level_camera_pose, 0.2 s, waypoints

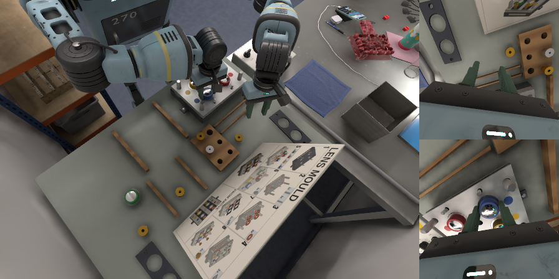R 33 646 456, 1 100 -2, -87 0 -49, 41. L 192 610 360, 5 98 -20, -97 0 -24, 43. Base. Camera 712, 6 92 39, 100 -6 0
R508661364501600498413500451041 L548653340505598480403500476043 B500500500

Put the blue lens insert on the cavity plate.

R508662364501600499413500451030
